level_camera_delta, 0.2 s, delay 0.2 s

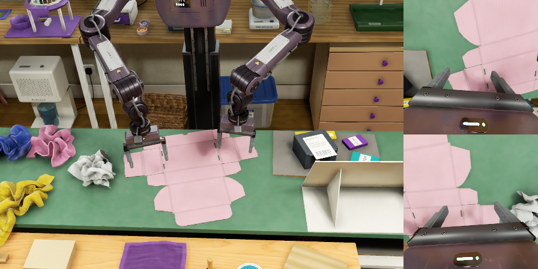R -235 1110 1176, 10 99 -10, -98 8 -17, 110. L 62 1107 1225, -8 100 -1, -98 -7 17, 98. Base. Camera 1203, -3 65 76, 100 5 0

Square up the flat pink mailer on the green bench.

R501561500499500499446 L499562499503461501459 B500500500
